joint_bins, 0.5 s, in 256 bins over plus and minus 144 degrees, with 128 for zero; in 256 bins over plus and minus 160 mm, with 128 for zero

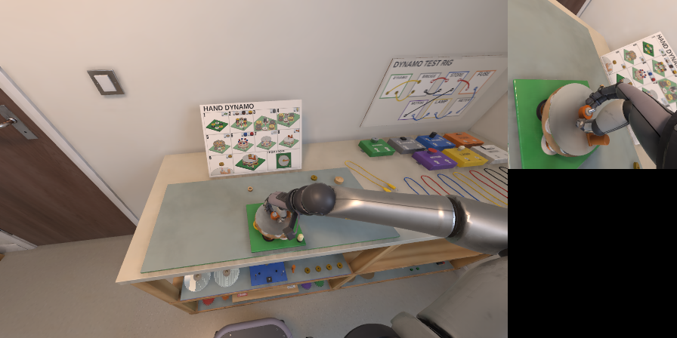R joints 137 68 41 137 74 44 -140, 408 -115 70, 1 0 -100, 83 55 1, 29, tips 13 18 105, 20 60 105, 5 60 105, -9 34 55. Torso joints 667. Base. Camera 132 -13 545, 72 -9 -69, -13 -99 0

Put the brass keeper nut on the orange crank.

136 128 133 126 143 135 121 93 128 128 128 128 128 128 128 128 128 128 128 128 128 128 128 128
